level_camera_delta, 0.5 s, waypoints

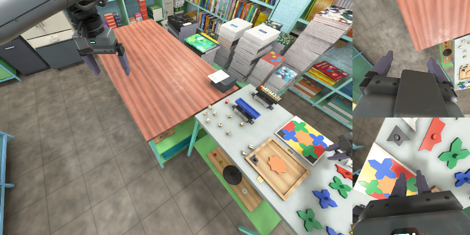R 681 564 165, 0 100 0, -11 0 -99, 28. L -221 289 372, 0 100 0, 100 0 2, 94. Base. Camera 1417, 0 85 53, 100 0 0

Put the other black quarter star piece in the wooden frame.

R589505505500462499500 B500500500
